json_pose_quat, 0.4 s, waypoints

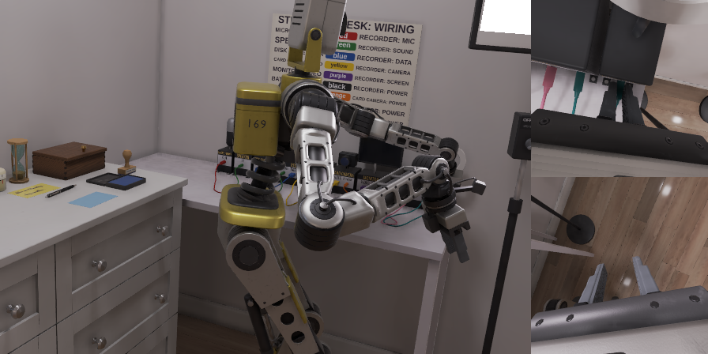R 383 -320 880, 46 8 -89, 17 -99 0, 41. L 592 371 794, 18 38 -91, 91 -42 0, 10. Base. Camera -118 -1501 1346, 5 96 -26, 100 -4 8
{"right": {"position": [0.383, -0.320, 0.880], "rotation": [0.022, -0.968, -0.081, -0.237], "gripper": 0.041}, "left": {"position": [0.592, 0.371, 0.794], "rotation": [0.116, -0.822, -0.527, -0.183], "gripper": 0.010}, "base": [0.000, 0.000, 0.000]}

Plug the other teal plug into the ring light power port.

{"right": {"position": [0.383, -0.321, 0.881], "rotation": [0.026, -0.968, -0.086, -0.236]}, "left": {"position": [0.593, 0.374, 0.794], "rotation": [0.116, -0.824, -0.523, -0.183], "gripper": 0.000}, "base": [0.000, 0.000, -0.001]}
